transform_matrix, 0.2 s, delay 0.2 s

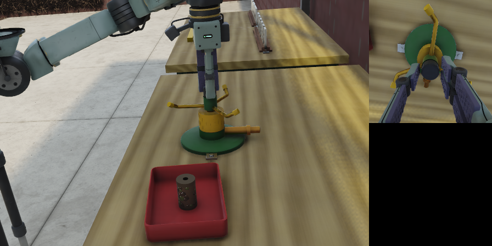R 655 -374 132, 0 0 -100, 31 95 0, 36. Base. Camera 339 -1166 431, 28 87 -41, 94 -34 -8
matrix: -0.952 0.307 -0.001 0.655 0.307 0.952 0.000 -0.374 0.001 0.000 -1.000 0.132; gripper: 0.036
base: 0.000 0.000 0.000

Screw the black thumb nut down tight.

matrix: -0.862 -0.507 -0.001 0.655 -0.507 0.862 0.000 -0.374 0.001 0.000 -1.000 0.131
